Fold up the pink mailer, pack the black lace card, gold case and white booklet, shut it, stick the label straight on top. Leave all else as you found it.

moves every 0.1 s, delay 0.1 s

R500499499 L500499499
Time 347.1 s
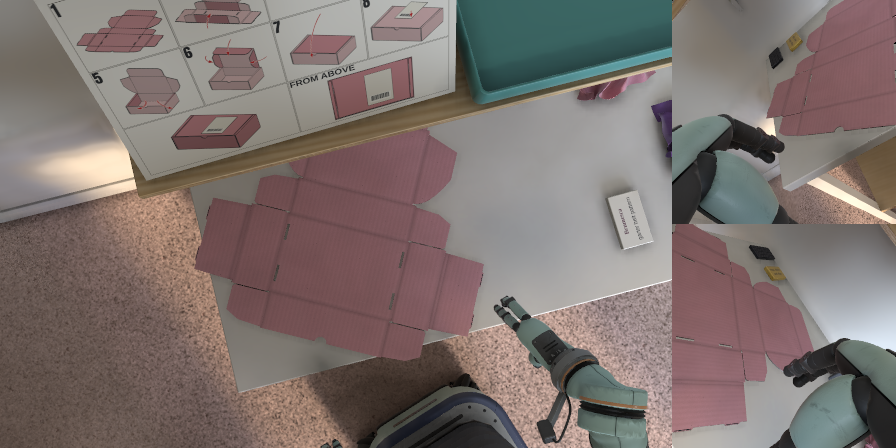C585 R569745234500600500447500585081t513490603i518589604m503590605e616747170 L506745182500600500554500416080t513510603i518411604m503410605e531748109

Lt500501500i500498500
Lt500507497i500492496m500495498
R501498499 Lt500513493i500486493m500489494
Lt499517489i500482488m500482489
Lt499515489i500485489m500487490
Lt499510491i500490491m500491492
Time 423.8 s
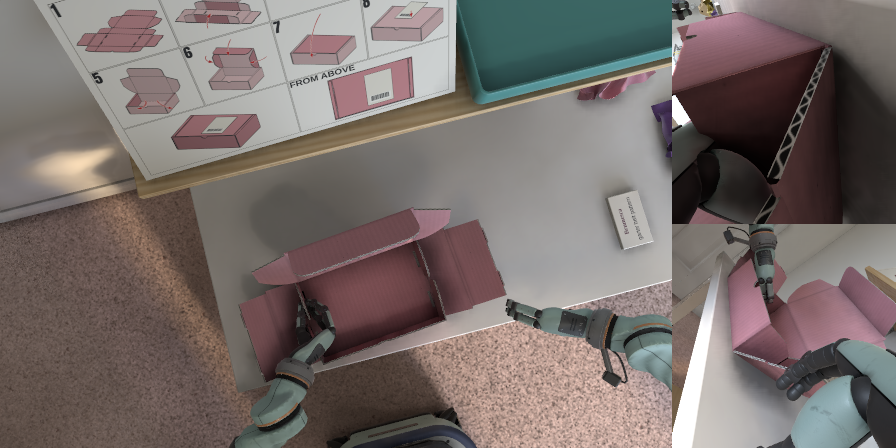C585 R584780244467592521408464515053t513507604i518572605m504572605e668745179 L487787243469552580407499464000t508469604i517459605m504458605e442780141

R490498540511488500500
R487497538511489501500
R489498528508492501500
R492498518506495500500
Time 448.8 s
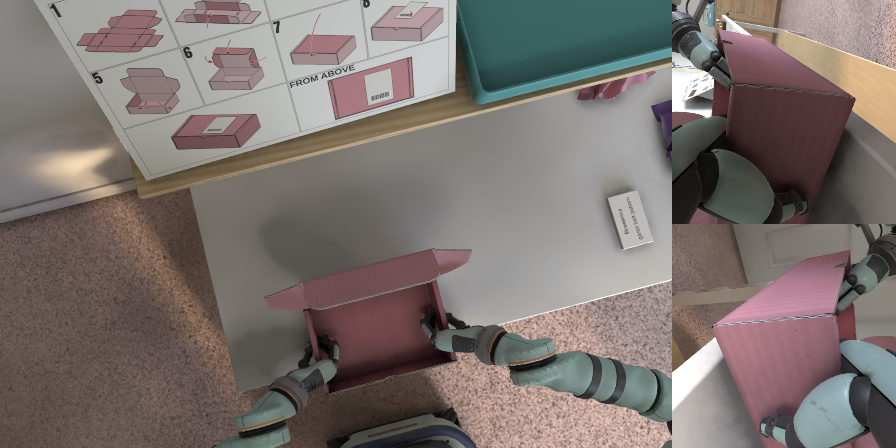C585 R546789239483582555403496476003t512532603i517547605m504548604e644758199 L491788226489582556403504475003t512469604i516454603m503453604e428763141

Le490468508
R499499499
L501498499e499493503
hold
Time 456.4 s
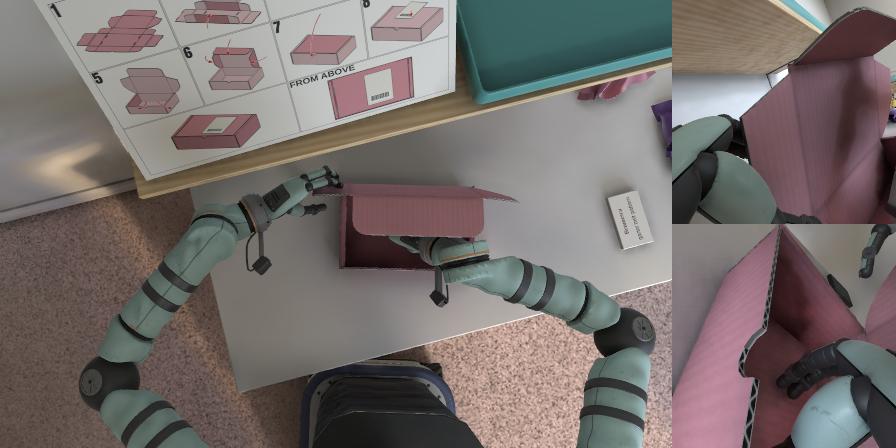C585 R530793277505599515411498546057t511504604i518574606m504574605e615759233 L497766290570571508450556434040t512487605i517434605m504435605e411756213

Ri500501500 L523491511511503512500i501501500
L522496512508502509500
L518500510506502506500e513495516
Rt506503501 L510500504504501504500
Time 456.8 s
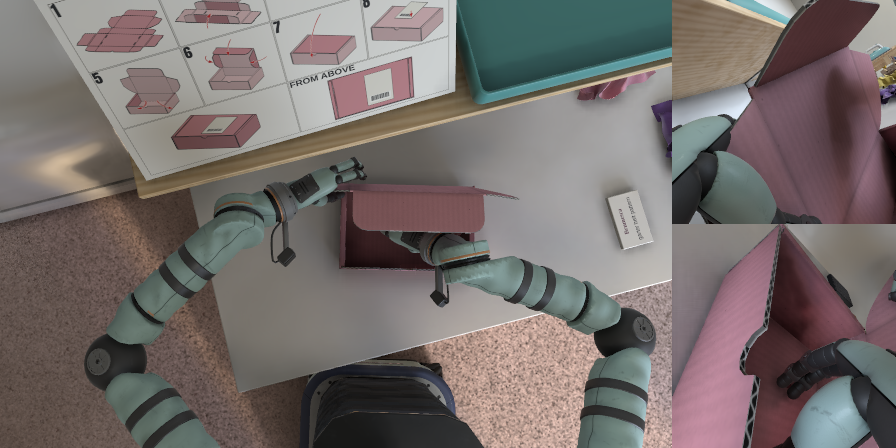C585 R530793277505599515411498546057t512504604i518574606m504574605e615759233 L506763295558580516439556444039t512487605i518435605m504435605e416749222

L504500498502500503500
L501500488502500506500t501500500
L500499479502500510500
L501502473503500513500
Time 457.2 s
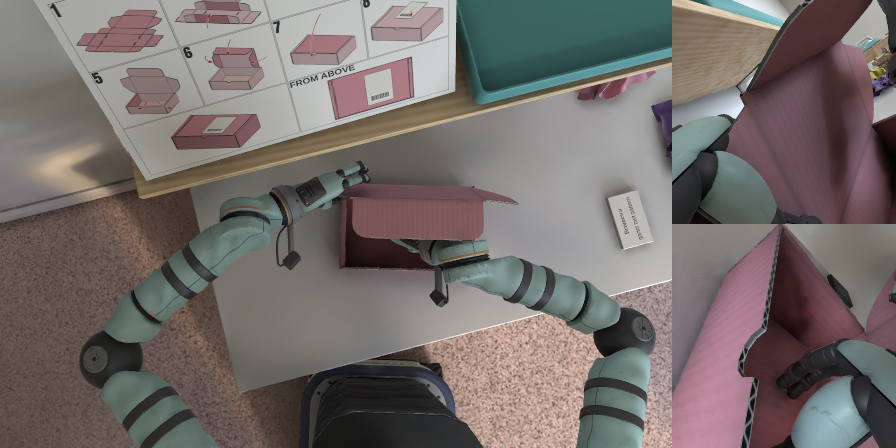C585 R530793277505599515411498546058t512504604i518574606m504574605e615759233 L506763292552583519434553447039t513487605i518435605m504435605e415745223

L503506471504501515500
Rt507504501 L506509475503502513500
Rt503505501i500499500m500499500 L506510483502502509500i501502500
Rt502511500i500495500m500497500 L505509490500501506500t499499500i503504500
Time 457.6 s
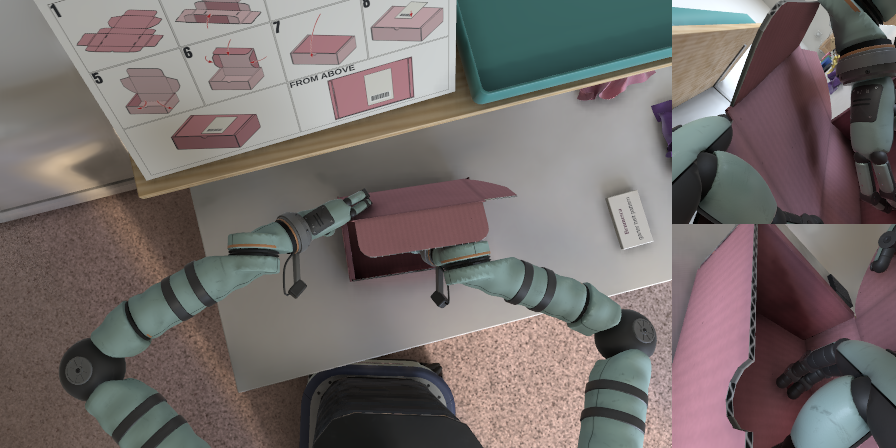C585 R530793276506599515411498546059t512502605i518574606m504574605e616759233 L506764282538590522425544450042t513487605i515431605m504435605e411737221

Rt502518499i499491499m500495499 L505508495t499498500i504502501
Rt503525497i499486499m500493499 Lt500492499i504506501m500503500
Rt503522498i500488499m500496499 L505507497500502502500t501486498i504510500m500505499
Rt503513499i500496500m499500500 Lt501484496i504513499m500506498
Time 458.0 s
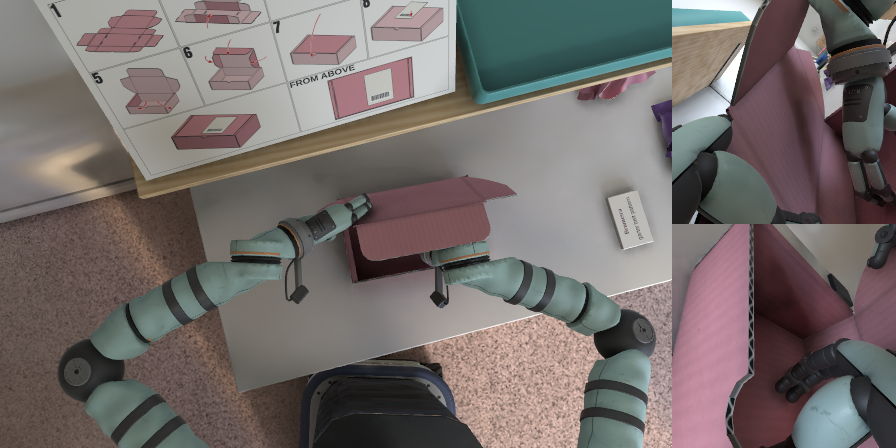C585 R530793276506599515411498546043t511511604i517566605m504568604e615759233 L506764281536590523425543449039t513483604i514429605m503435605e411736221

Rt502501500i501502500m500503500 Lt500491498i504510500m500503499
Rt501494501i501504501m500504501 Lt500498500i504510500m500503500
Rt501492501i501506501 Lt499503501i504509500
Rt501491502m500502501 L501500501500500500500t500504501i504508500
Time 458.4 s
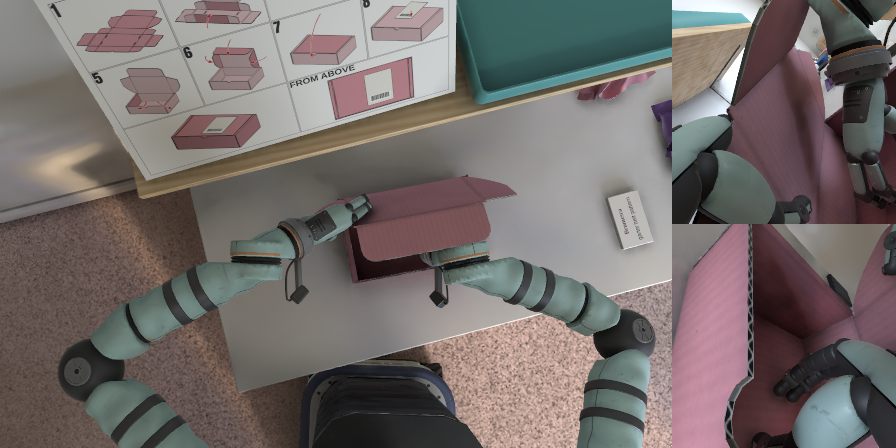C585 R529793277505599515411498546036t512519603i517564605m504570605e615759233 L506764281536590524425543450025t513473602i514430605m503440604e411737221

Rt501492501 Li504509500
Rt501492501m500501500 Lt500501500
Li502507500
Li502506500
L501499500500500500500
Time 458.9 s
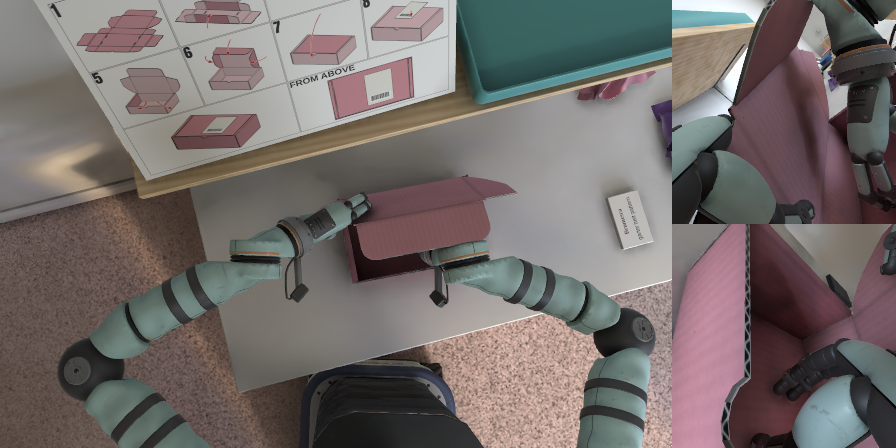C585 R529793277505599515411497546038t512518604i517566605m504572605e615759233 L506763282537590524426544449027t513476603i516432605m503441604e411737221

Li502507500
hold
hold
L501499499500500500500
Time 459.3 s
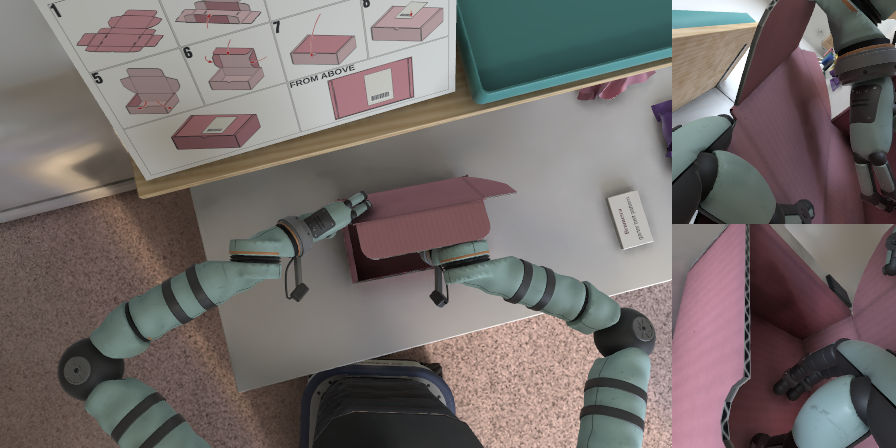C585 R529793277505599515411497546038t512518604i517566605m504572605e615759233 L506763283537590525426545449026t513476603i516433605m503441604e411737221

hold
hold
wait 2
R504498500t501491501i500505500 Li500503500
R508488499499499501500t501501500i500496499m500491499 L501500498i500501500
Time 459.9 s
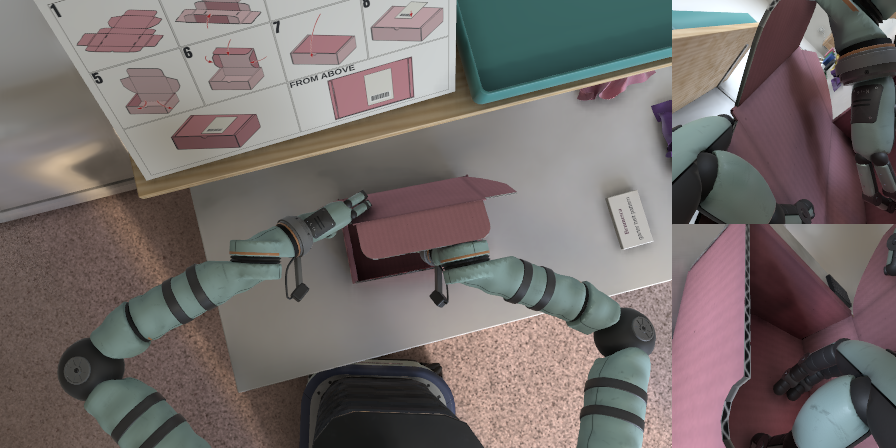C585 R529793277505599515411497546038t512518604i517566605m504572605e615759233 L506763283537589526427545449025t513476603i517434605m503441604e411737221

R514473498498496505500t501509499i500490499m500490499 L503505495498502502500t500501500i500499500m500499500
R520462497497494509500t501521496i500484498m500488499 L506510491497503504500t500502500i500498500m500498500
R526461499496494511500t500497500i500502500m500499500 L511511490498501506500t500503500i501498500m500497500
R519476500496497508500 L510508493t500504500i501499500m500496500
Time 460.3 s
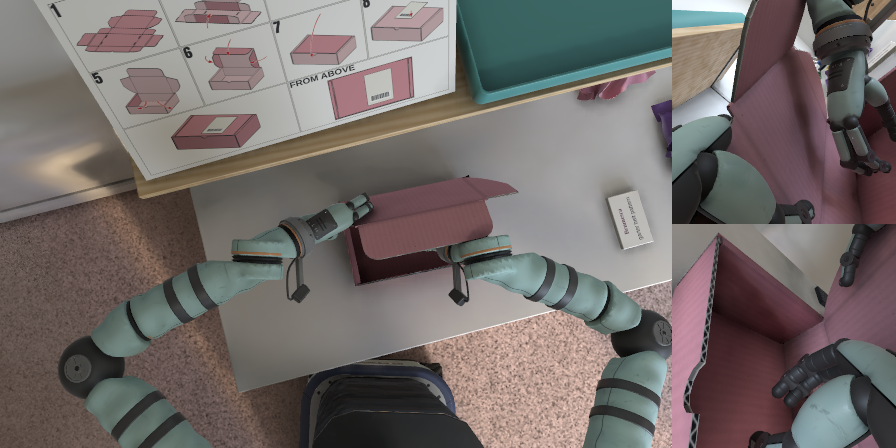C585 R535783276497599512409493542027t513522603i518559605m504563604e622754231 L507764281535591523425542450028t513476603i515430605m503440604e411736221

R507492501498499503500m500504501 Lt500513501i502496500m500491500
Lt500520501i502492500m500488500
Lt499522500i503492500
L500499499500500500500t499518499i503493500m500494500
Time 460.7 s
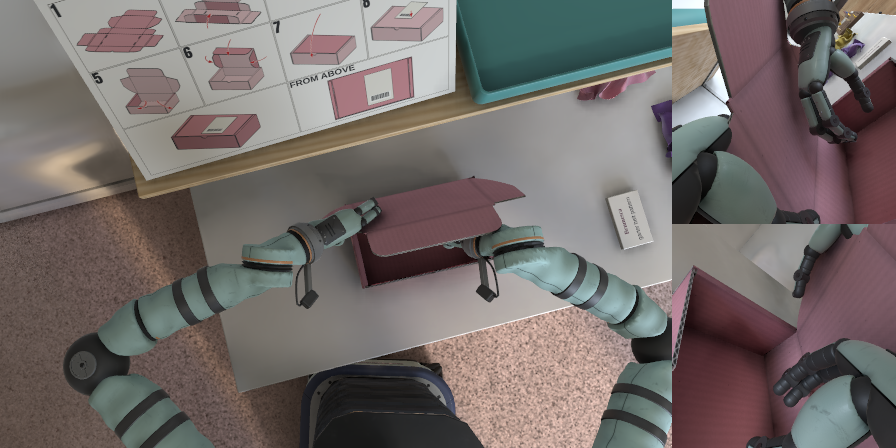C585 R539777276490599509409488539038t513514604i518565605m504565605e627751230 L509765280532592523424540449046t513487604i515424605m503432605e413737223

Lt499512499i504496500m500497501
L501500500
Lt500502500i501502500
Lt500498500
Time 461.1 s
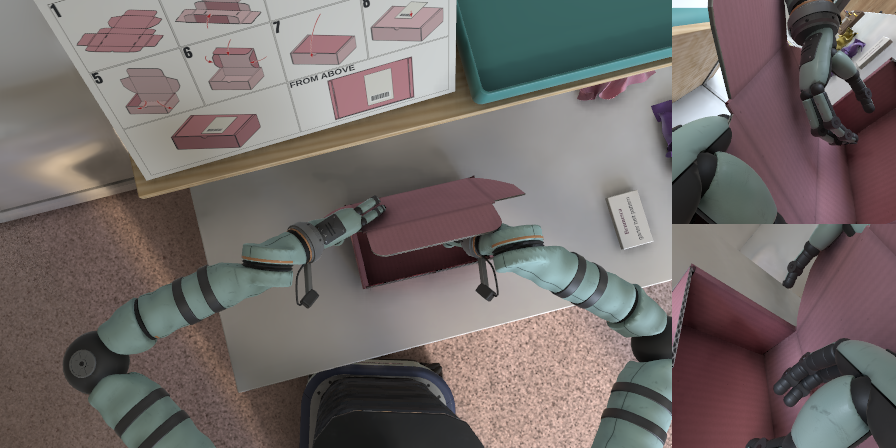C585 R539777277490599508409488539039t513514604i518566605m504565605e627751230 L509765280532592523424540449071t513505603i519417605m503426605e413737223

R501498499 Lt500499501
R506494499499499502500 L503505498500500501500t500497501i499507501
R513488500498498505500 L506510496500499503500t500486501i499509501m500504499
R524484504497499509500 L518514490499497507500t501469499i499519501m500509499
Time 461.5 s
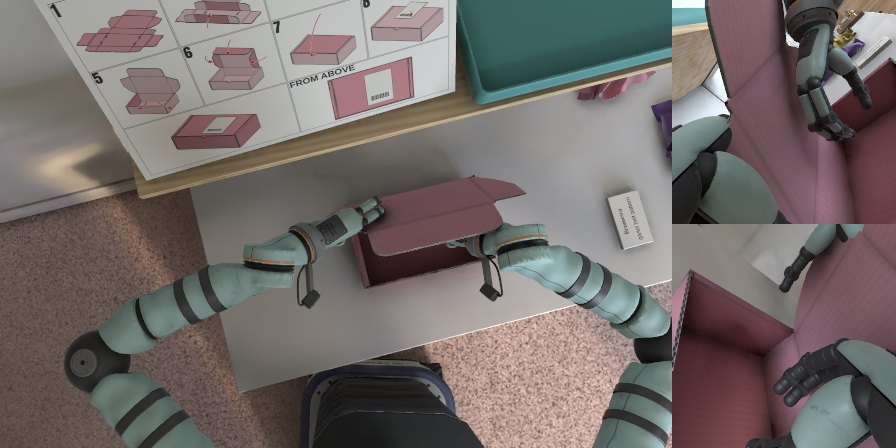C585 R541775276488599507409486538039t513514604i518566605m504565605e628751229 L510765279531592523424539448069t513504604i518419605m503425605e413737223

R534483508495501514500 L533516484497494512500t503456493i500530499m501514498
R540486512494504517500 L540522484496493515500
R543490513494505517500 L539534488495496517500t502479493i504535498m501514498
R544498512493505517500 L533549493492500518500t500499499i506531498
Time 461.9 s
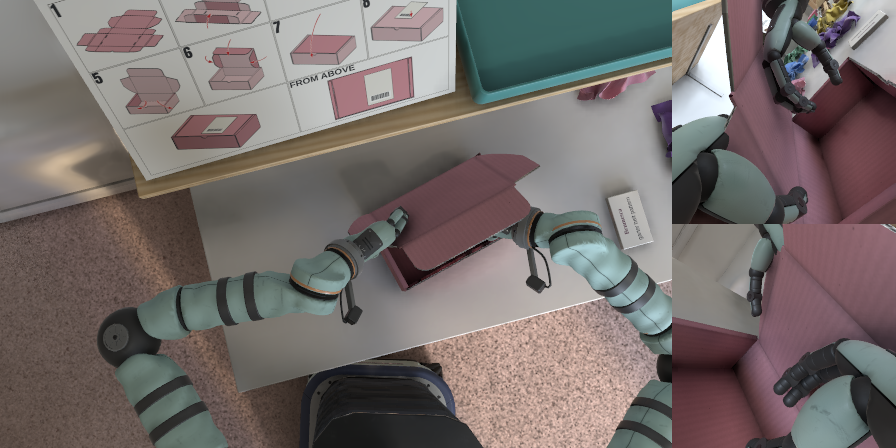C585 R555770279468595502414470542039t513514604i518566605m504564605e637752221 L522767275515595526426529440024t515463600i509419604m502434604e424740232

R488502498501499495500m499503500 L497500502500501500500t498509503i507527499m502510499
R468501494504497488500 Lt498508503i507526498m502509499
Lt498502501i506521498m501505500
Lt499496499i505518498m500504500
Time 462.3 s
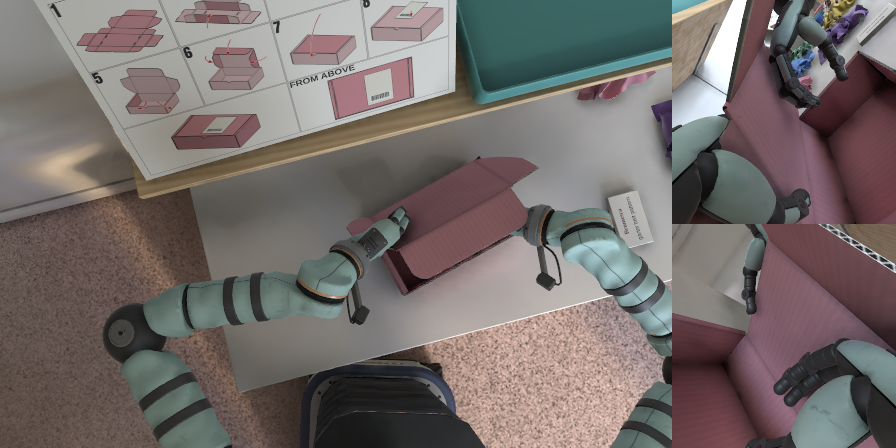C585 R555769280466594503415468542040t513513604i518566605m503566605e639752219 L521765277516594529427532439017t516469601i512432604m503445603e425740233

hold
Lt498497499i504518498m500502500
R496500498 L501505497t497508503i504510500m500492502
R496500497 L500504498t497525504i504496501m500481503
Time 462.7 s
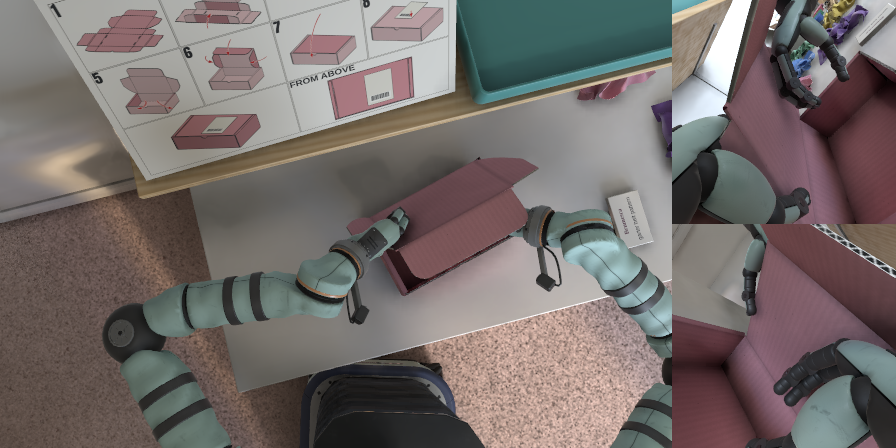C585 R555770279465594503415467542040t513513604i518566605m503566605e639753219 L521765277516594529427531439015t516468601i513433605m503448603e425740233

R497501497m500499500 L499501500t497533503i504487500m500475502
R498502496 L497498502t498531500i505485500
R499502496 L496495503498501501500t499523497i505485499m501486499
R500501496 L495492504t499515497i504491499
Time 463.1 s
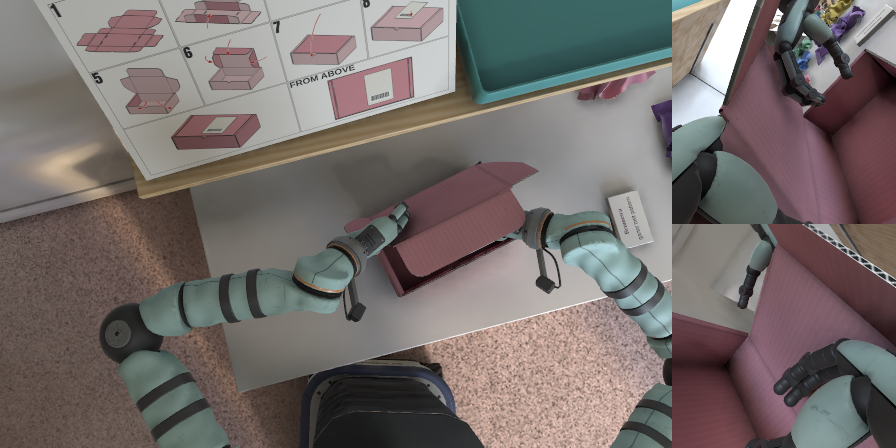C585 R555770278466594502415468542039t513513604i518566605m503565605e640753218 L520765277516595527426530440065t513500605i516421606m503424606e424739233

R501500496 L494487503i501499500
R501500496m500501500 L492482503i499503500
L490478503t499500500
L489474501t500497500
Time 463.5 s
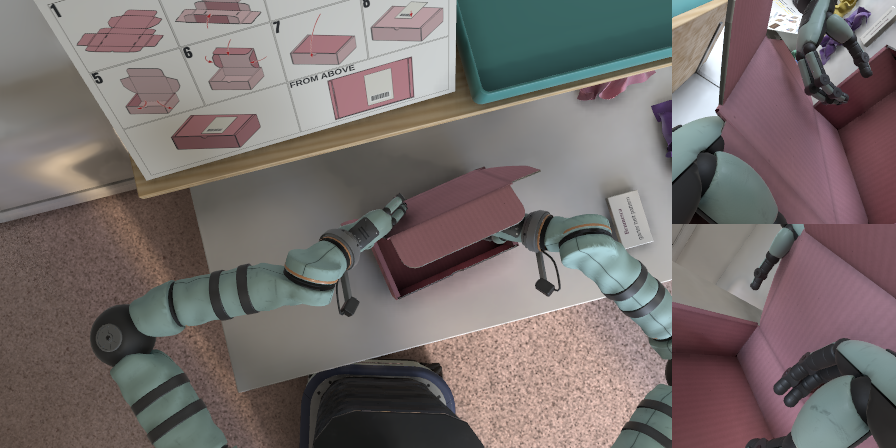C585 R556770277468595502414470542039t513513604i518566605m503565605e640752218 L517759279516595526426529440080t512511602i518418605m504419605e423735232

L486471498t500495501
L483470493t501504498i500505500m500504500
L481471484t500498501i500506501m500503500
L480476476t501484503i500515501m500508500
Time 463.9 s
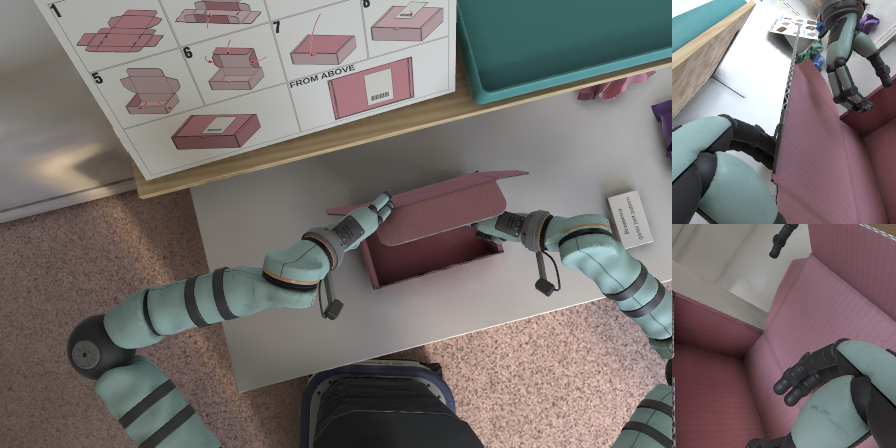C585 R556771277468595502414471542040t513513604i518566605m503566605e640752218 L510746278516595526426529440076t513510602i517421605m504421605e418726229

L480485470t501465503i500523499m500511499
L483492469t502458500i500526497m500514499
L488496475t500505499i500492499m500498500
L493498483t499515499i500482501m500492501
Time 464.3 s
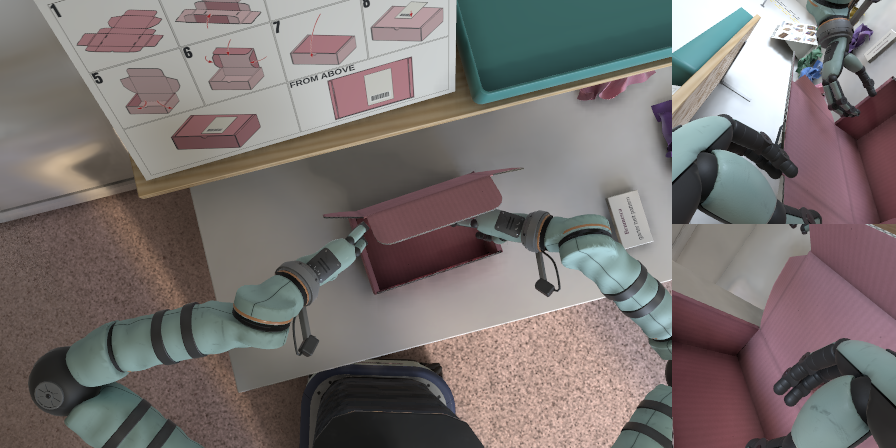C585 R556771277468595502414471542040t513513604i518566605m503566605e640752218 L502740265516595527426529440026t514477605i517445604m504433604e409718219

L497500492t499521499i500479501
hold
L500499499
hold
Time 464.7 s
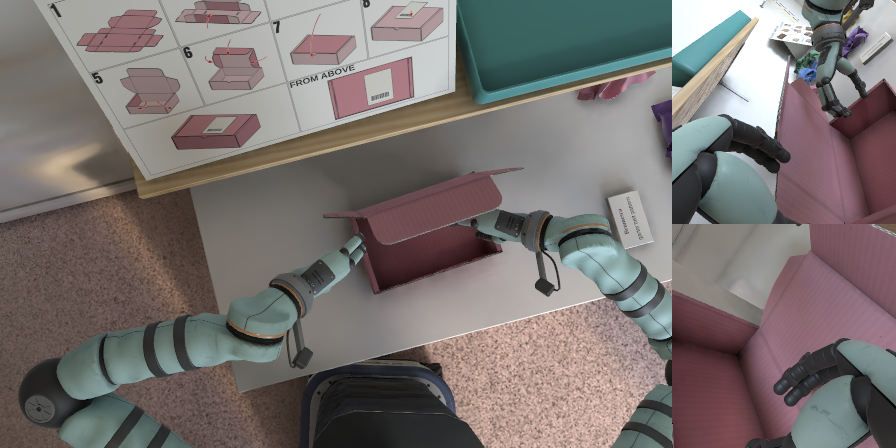C585 R556771277468595502414471542040t513513604i518566605m503566605e640752218 L501741262516595526426529440061t513497605i518424605m504423605e407717215

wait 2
R500498498
R501498498
R501498498
L500498498
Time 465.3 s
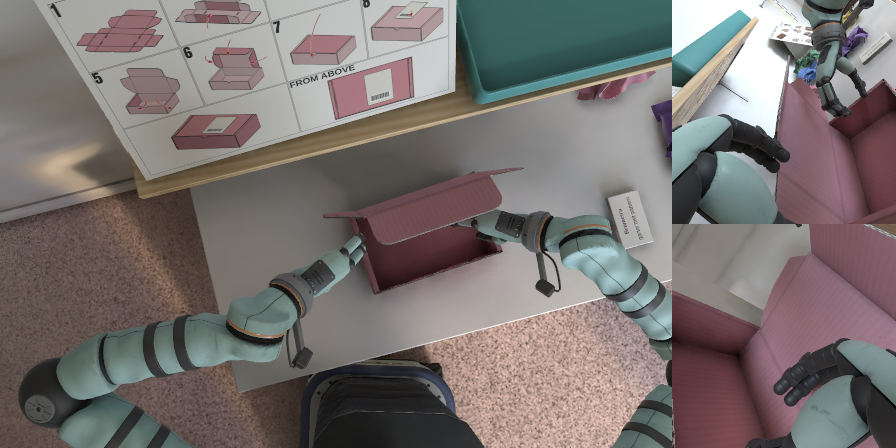C585 R556770277469595502414471542040t513513604i518566605m503566605e641752218 L501740262516595526426529440062t513498604i518423605m504423605e407717215

hold
Lt500499500i500501500m500501500
R500499499501499499500 L500500498501501502500t500493500i500506500m500507500
R501499500504497498500 L500502497503501504500t500489500i500511500m500511500
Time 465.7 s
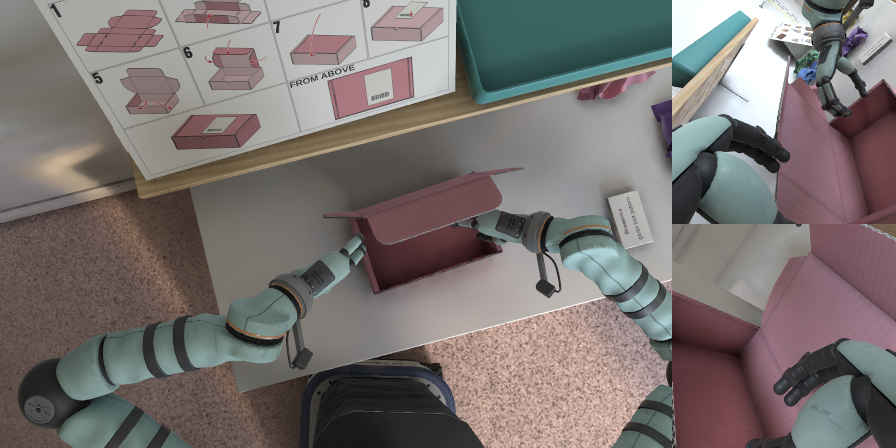C585 R556770277469595502414471542040t513513604i518566605m503566605e641752218 L501740262515595526425528440061t513497604i518424605m504424605e407717215

R503498501507494497500 L502505496506501508500t500492500i500504500m500502500
R504498501510491496500 L503508495508503511500t500501500m500501500
R505498502512489495500 L505514496509504513500t500498500i500503500m500503500
R505498502513488494500 L509521497510506514500t501489499i500509499m500506499
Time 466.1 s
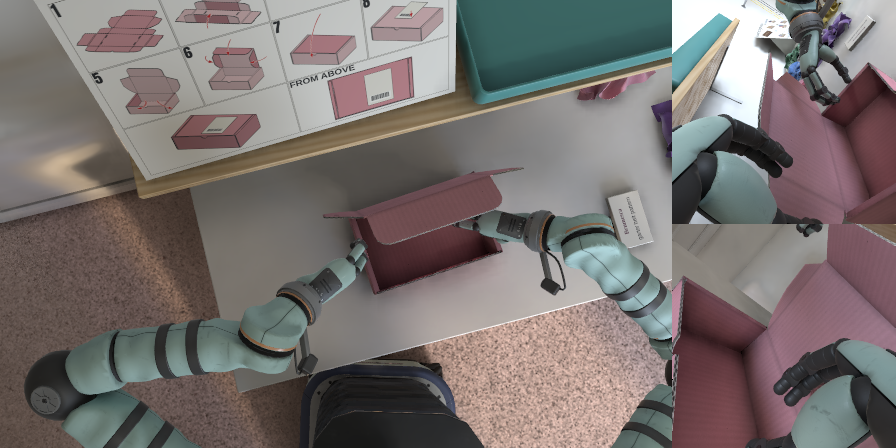C585 R557770278473596511409471528040t513513604i518566605m503566605e640752218 L502744261504594535420523445048t513490605i518430605m504429605e409717218

R505498502513488494500 L513530501510508514500t500501500i500501500m500501500
R505499502513489494500 L517537504510509513500t500499500i500501500m500501500
R505499502514489494500 L517539506509509512500m500501500
R506498502514488494500 L516540506508509512500
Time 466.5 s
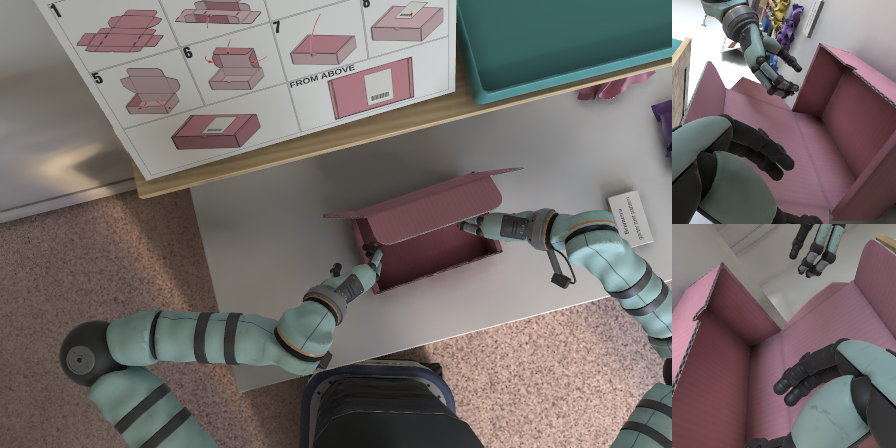C585 R560770280478594526403476506040t513513604i518566605m503566605e640752218 L507759263490587549410513458042t513488605i518434605m504433605e416725227

R506498501513488494500 L513538504506507509500
R505499501513488494500 L508535503504504505500t500499500i500501500
R505499502513489494500 L503532502502502503500t500495500i500505500m500505500
R505499502513489494500 L500529502
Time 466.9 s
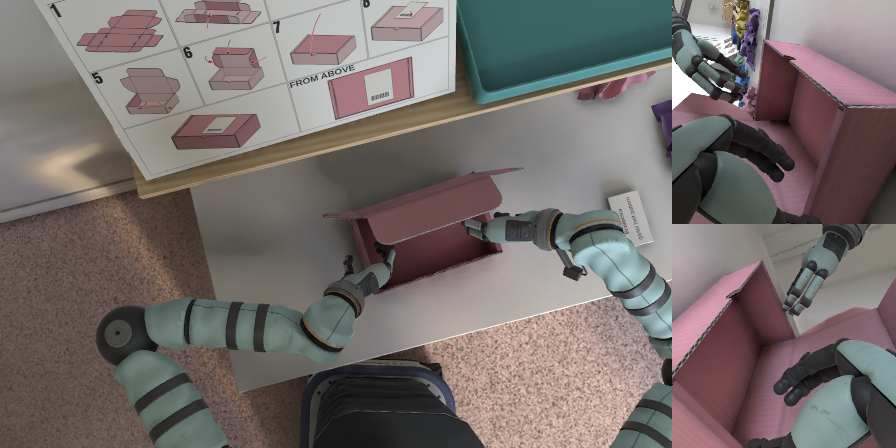C585 R563770282480589541402486483040t513513604i518566605m503566605e640753218 L512775266484581557406505467040t513487605i517434605m504435605e423739232

R505503502512490495500 L498526502t500495500i500505500e499515495
R504508502509492496500 L498523501t500495500i500505500m500504500
R503515502506495497500 L499517501t500496500i500505500m500504500
R501522502503497498500t500501500i500499500m500499500 L500512500t500496500i500505500m500504500
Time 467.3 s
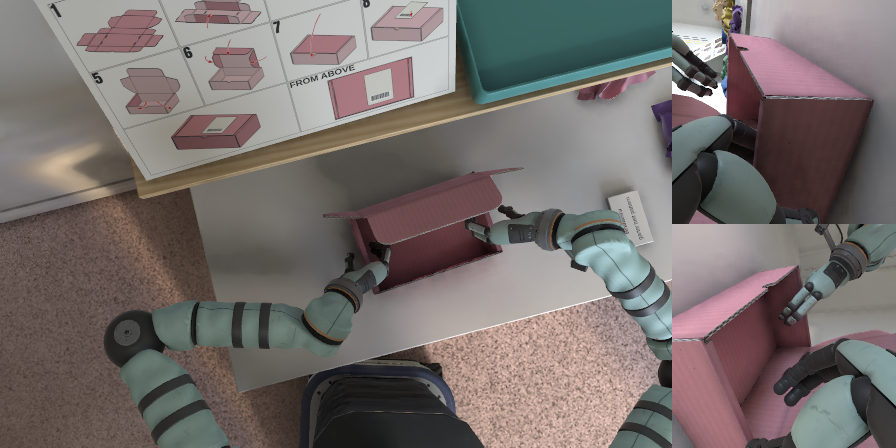C585 R565773283480583552405496469040t513513604i518566605m503566605e639755217 L511787267484581557406504467028t513481605i517441605m504440605e423747230

R500526502t500505500i500496500m500495500e491519496 L500506500t500496500i500505500m500504500
R500526501 L499502500t500495500i500505500m500504500
R499523501i500496500m500495500 Lt500495500i500505500m500504500
R499519501t500504500i500496500m500495500 Lt500495500i500506500m500504500
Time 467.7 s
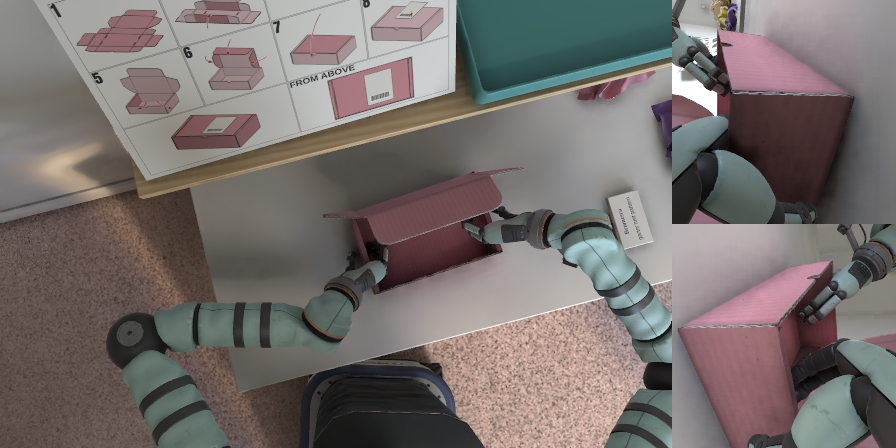C585 R565785285479582553406498467032t513517604i518562605m503562605e637763215 L511790267484581557406504467018t513477605i517447605m504445605e423749229

R500513500m500495500 Lt500495500i500506500m500504500
R500507500t500503500i500496500m500495500 Lt500495500i500506500m500504500
Rt500503500i500497500m500495500 Lt499495500i500500499m500504501
Rt500503500i500496500m500495500 Lt500500499m500504500
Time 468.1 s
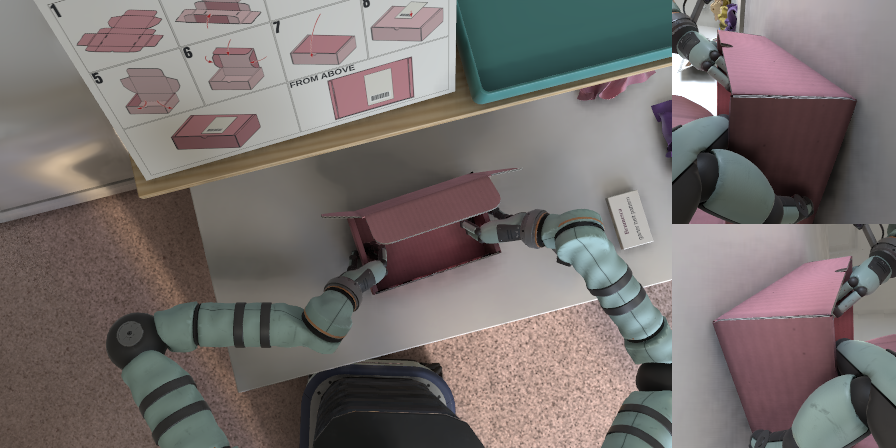C585 R565790285479582553406498467024t513520604i517558605m503556605e635766213 L511790267484581557406504467009t513472605i518452606m504450605e423749229

Rt499504500i500497500m500495500 L500499499t500500499i500499499m500505500
Ri500497500m500495500 Lt501488496i500508498m500503498
Rt500504500i500497500m500495500 Lt503473489i499518494m500507496
Rt500504500i500496500m500499499 Lt505461479i498525488m500511493
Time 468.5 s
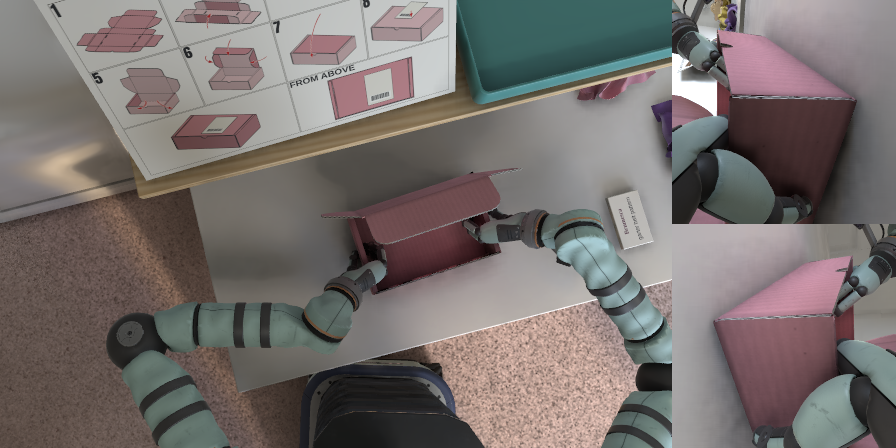C585 R565790285480582553406498467016t513524604i517555605m503551606e635766213 L511790267484581557406504467006t513471604i518453605m504452605e423749229

R500499499t500504500 Lt505462477i498525485m500513492
Rt500504500i500496500 Li498526485
Rt500504500i500496500m500501500
Rt500504500i500496500
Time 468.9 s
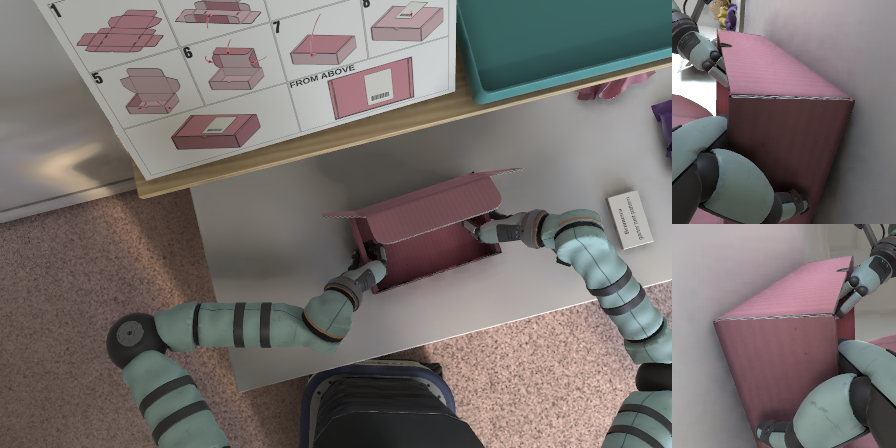C585 R565790285480582553406498467010t513528604i517551605m503551605e635766213 L511790267484581557406504467003t512469604i518454605m500453604e423749229

Rt500504500i500501500
Rt501509497i500494498m500497499
Rt503523489i499484493m500492497
Rt505534479i499475487m501487494
Rt505534478i499476487m501488494
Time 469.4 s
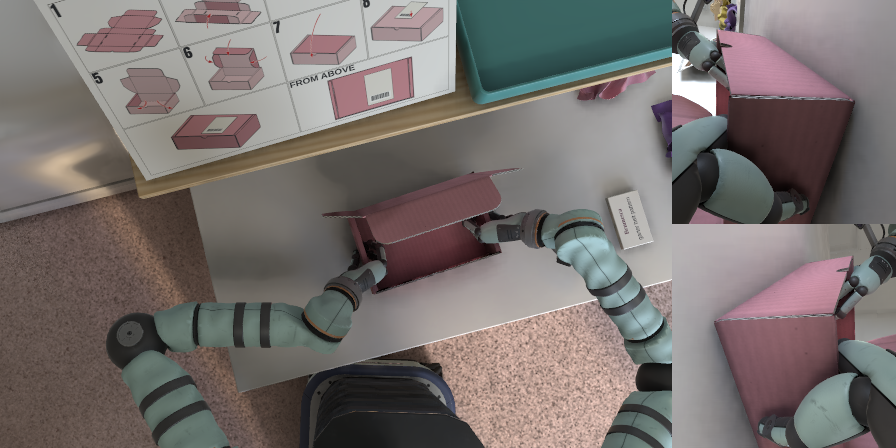C585 R565790285480582553406498467005t513532604i517549605m503550605e635766213 L511790267484581557406504467003t512469604i518454605m500453604e423749229

Rt505534479i499475487m501488494
hold
hold
R499498498501501500500 L499498500500501500500
R498497497501502500500 L498497502500502500500
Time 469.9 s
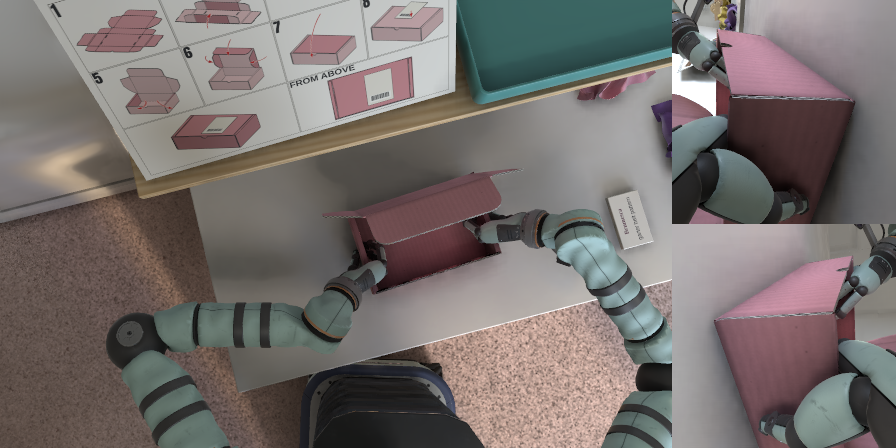C585 R565790285480582553406498467003t513533604i518548605m504549604e635766213 L511790267484581557406504467003t512469604i518454605m500453604e423749229

R497497496500504500500 L496497505501504500500
R496497495500507500500 L494497508501507500500
R495497495500508500500 L492497510500508500500
R495497494500509500500 L492497511500508499500
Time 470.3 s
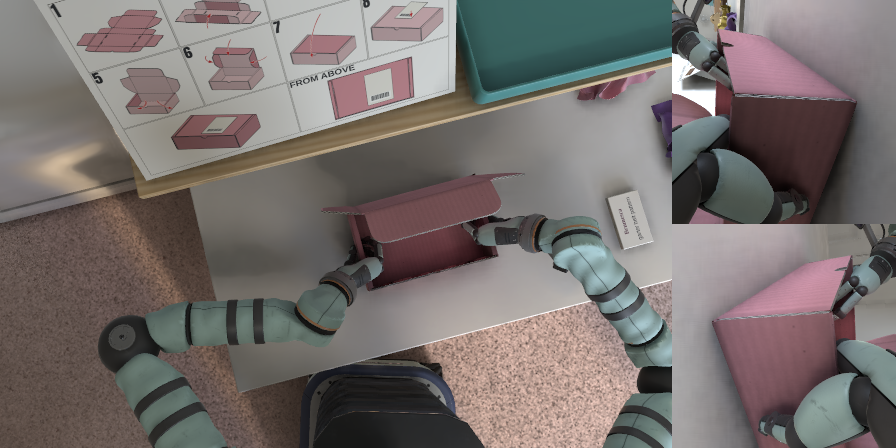C585 R564790284483582555404498473003t513532604i518548605m504548604e636767212 L510790270487581558404504474003t512469604i518454605m500453604e420746228

R495497493500509500500 L493498511500509500500
R495498493501509500500 L493498511500509500500
R494498494501509499500 L493498511500509500500
R494498494500508500500 L493498511500509500500
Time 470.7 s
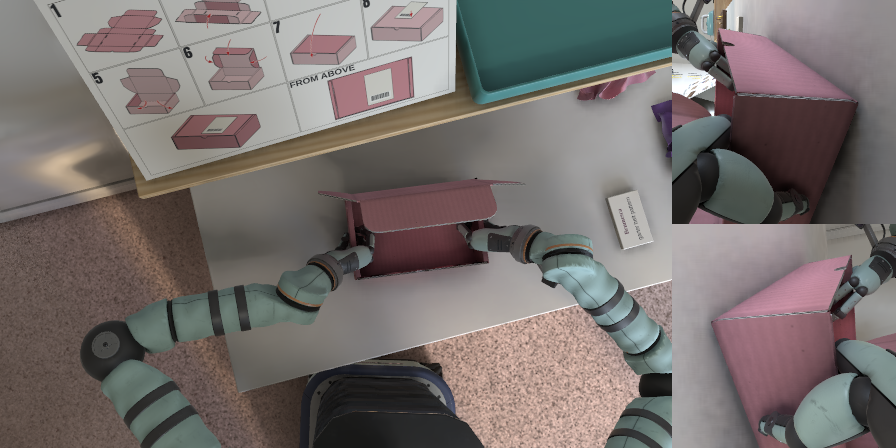C585 R562790282491582557401498487003t513532604i518548605m504548604e637768210 L506789275495581559401504487003t512469604i518454605m501453604e417740226

R494499494500508500500 L494498510500508499500
R495500494500507500500 L495499509500507499500i498526484m504513493
R496500495500505500500 L496500507500505500500
R498501497501503500500 L498500504500503500500
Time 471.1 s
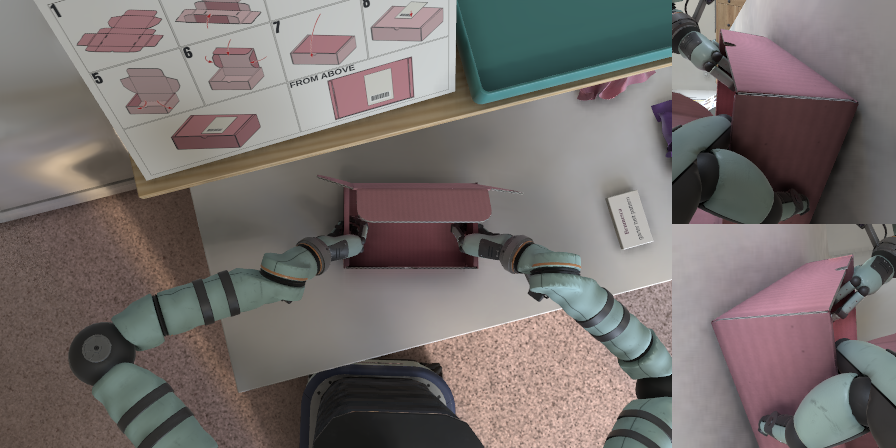C585 R560790280498582558400499499003t513532604i518548605m504548604e636769209 L504789280504581559400504500003t512469604i518454605m501453604e416733226

R499501499501502500500 L499501501m501512494
R500501499 L499501499
R500500499 L500500499
hold
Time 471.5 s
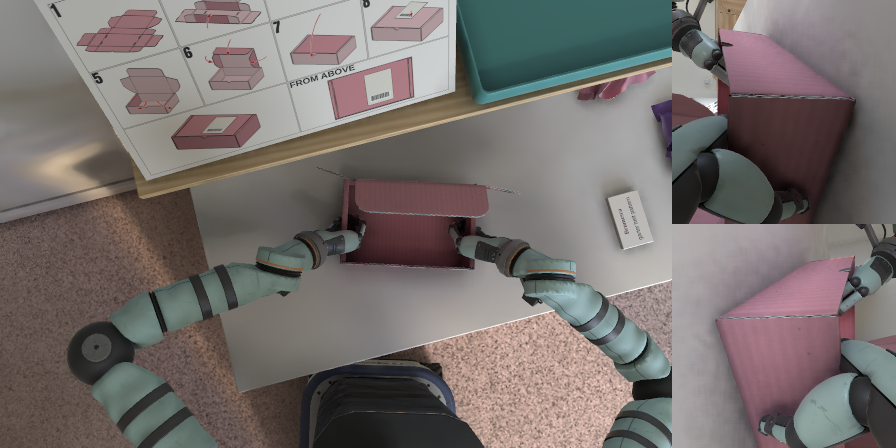C585 R560791279500581558400498503003t513532604i518548605m504548604e636771208 L503790281505581559400505503003t512469604i518454605m504452605e416732226

hold
Rt503524488i499484492m500493497 L500501499
Rt501506498i500496498m500498499 L500502499
R500499499t500499500i500501500m500501500 L500504500500501500500
R500498498t500499500i500501500m500501500 L499506500
R500494497t500499500i500502500m500502500 L499507500500501501500m500511495
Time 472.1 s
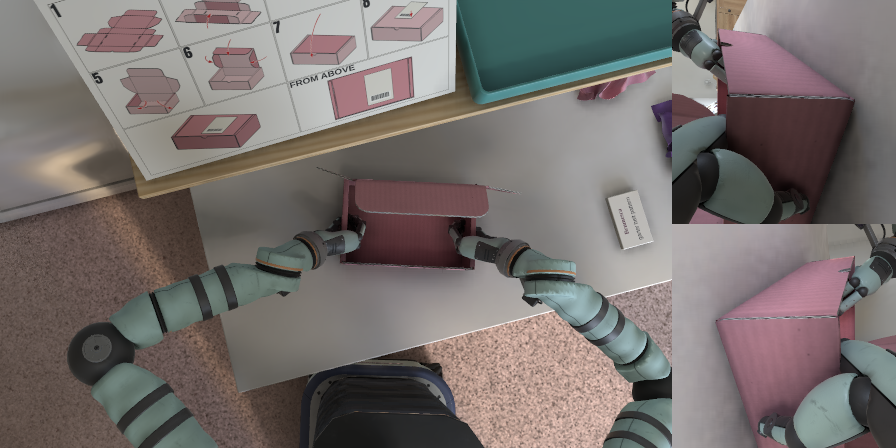C585 R560791279500581558400498503006t513531604i518549605m504549605e636771209 L503790281506581559400505503003t512469604i518454605m505453605e416732227

R500487497t500498500i500502500m500503500 L499509500
R500475497t500492500i500507500m500507500 L499509501i498524486m500512494
R500464497t500486500i500513500m500512500 L499509501
R499461496499501501500t500485500i500514500m499514500
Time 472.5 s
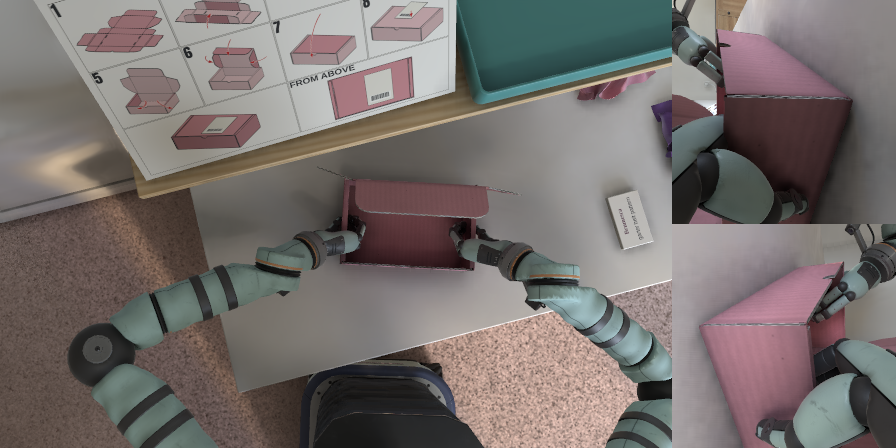C585 R560785277500581558400498503012t513528604i518552605m504553605e637768210 L503791281506581559400505504003t512469604i518454605m506453605e416732227

R497463496499503504500i500510500m499509500
R495473498498506507500i500504500
R493483499497509510500
R491490499497511512500
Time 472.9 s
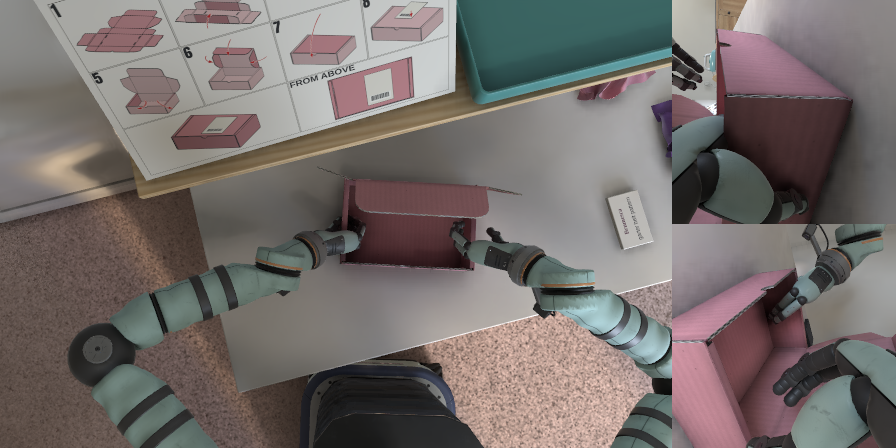C585 R559770276498582557401493508039t513514604i518565605m504565605e639760214 L503791281506581559400505503003t512469604i518454605m507453605e416732227

R490494499497512513500e491517497
R490495499497512514500
R490495500497512514500
R490495500497512513500
